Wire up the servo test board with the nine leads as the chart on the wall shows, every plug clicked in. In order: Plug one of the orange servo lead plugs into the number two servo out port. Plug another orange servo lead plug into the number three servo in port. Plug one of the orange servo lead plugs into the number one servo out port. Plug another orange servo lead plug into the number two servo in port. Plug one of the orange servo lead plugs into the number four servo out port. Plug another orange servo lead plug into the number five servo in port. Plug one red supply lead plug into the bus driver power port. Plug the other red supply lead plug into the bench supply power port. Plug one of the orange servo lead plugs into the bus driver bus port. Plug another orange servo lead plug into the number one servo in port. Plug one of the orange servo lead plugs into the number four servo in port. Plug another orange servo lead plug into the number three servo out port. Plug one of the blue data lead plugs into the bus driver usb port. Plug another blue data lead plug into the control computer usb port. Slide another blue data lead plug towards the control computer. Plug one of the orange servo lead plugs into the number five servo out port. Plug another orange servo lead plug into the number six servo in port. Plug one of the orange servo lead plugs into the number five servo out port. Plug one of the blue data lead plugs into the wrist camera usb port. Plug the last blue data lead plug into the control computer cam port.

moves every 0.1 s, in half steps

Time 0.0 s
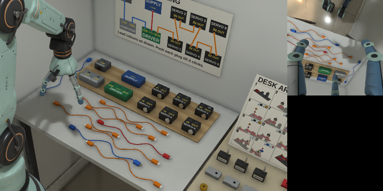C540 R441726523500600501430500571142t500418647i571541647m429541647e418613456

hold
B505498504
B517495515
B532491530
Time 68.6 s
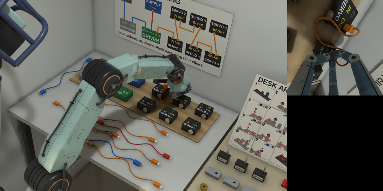C540 R554770583527583548548445568009t500487645i512496644m489497644e475694499

R501526503
hold
hold
R500514500499500502500
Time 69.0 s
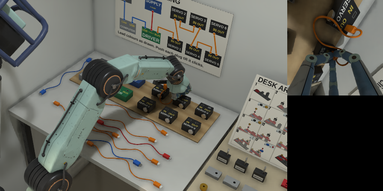C540 R554772583527583548548445568009t500487645i512497644m489498643e476694499

hold
Rt500492502i484500491m514501493
R500510500t500490502i510513502m489512503
R501504503t500490503i511515503m487514504
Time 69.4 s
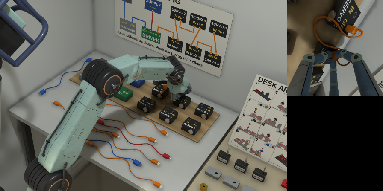C540 R554772583526584548549446568016t500481646i515502645m486504644e476694499

R501500503t500496501i511515503m488515504
R500500500i503509501m497507502
Ri498501500m503500500
R499498497i496498500
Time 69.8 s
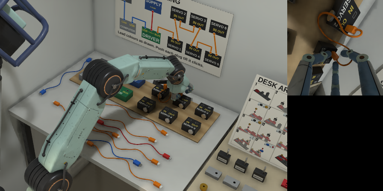C540 R554772583526584548549446568029t500480646i520513647m480513647e476694499

R497496493i497497500
R495494490t500498501
R490490482m501499500
R487484478t500501500
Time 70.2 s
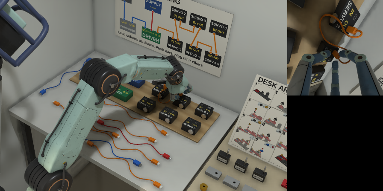C540 R552770580526584548549446568027t500478647i518511647m482511647e474692497

R484468476497504501500
R480456479492508505500
R474452482487516511500
R467456485482522515500
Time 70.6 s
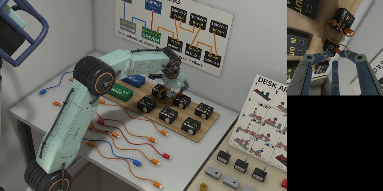C540 R547762576526588540557453567026t500479647i518511647m482510647e469688494

R460460485479526515500
R456466485479528515500
R453472485480528518500
R449480488480526521500
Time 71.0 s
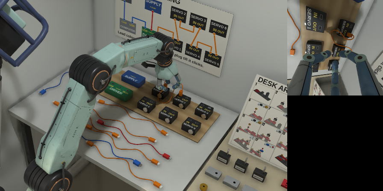C540 R537755572520595522575470559026t500479647i518511647m482510647e466687494

R446486488482526522500
R443490489485526521500
R443494489485526521500
R442496491485526524500
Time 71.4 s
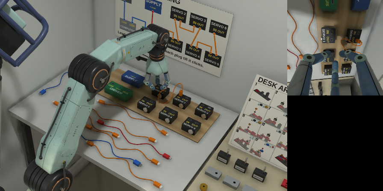C540 R525753569508599508589489545026t500479647i518511647m482510647e465688496

R444500492487526525500
R444504492487526525500
R443506493489526526500
R444508492490526524500
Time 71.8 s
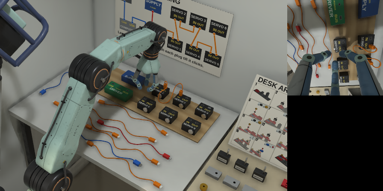C540 R512754567491600500596509527026t500479647i518511647m482510647e465689498

R444510492492526525500
R446512493493526526500
R446514493495526527500
R446514493497526528500
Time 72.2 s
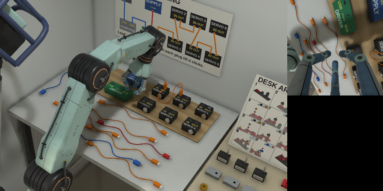C540 R499756565472596500596528507026t500479647i518511647m482510647e465688498

R446516493498526527500
R449518492499524525500
R447520491500526526500
R448522494502526527500
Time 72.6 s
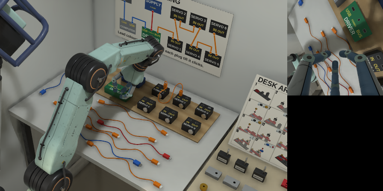C540 R487760564454589507588546489026t500479647i518511647m482510647e463686495

R448524494505526526500
R449524495505526526500
R449528495505526526500
R451530496506524525500
